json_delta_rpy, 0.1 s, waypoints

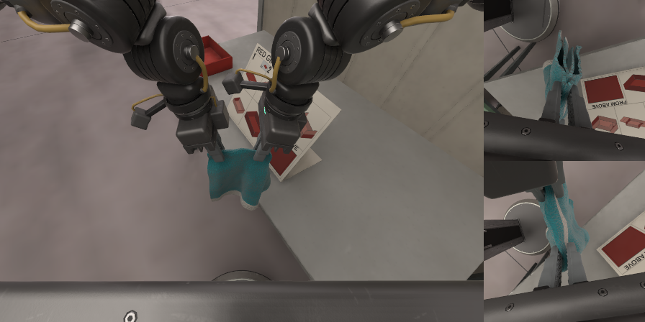R 380 -36 1106, 0 23 -97, 100 1 1, 10. L 378 47 1106, 0 -23 -97, 100 0 0, 11. Base. Head 0 55. Camera 123 0 1440, 57 0 -82, 0 -100 0

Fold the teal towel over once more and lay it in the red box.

{"right": {"position": {"x": -0.1, "y": -0.8, "z": 0.4}, "rotation": {"roll": -0.1, "pitch": 0.0, "yaw": 0.1}, "grip": 0.05}, "left": {"position": {"x": -0.2, "y": 0.3, "z": 0.2}, "grip": 0.06}, "base": {"forward": -77.3, "left": 0.0, "turn_left": 0.0}, "head": {"pan": -0.4, "tilt": -0.1}}
